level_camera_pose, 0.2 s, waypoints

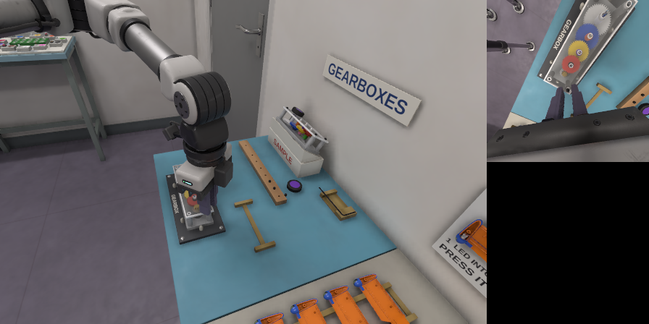R -50 378 330, 0 100 0, 41 0 91, 15. Base. Camera 444, 3 63 78, 100 -5 0
R487595332500600500541500591015 B500500500

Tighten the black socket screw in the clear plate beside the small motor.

R487595332500600500490500600015
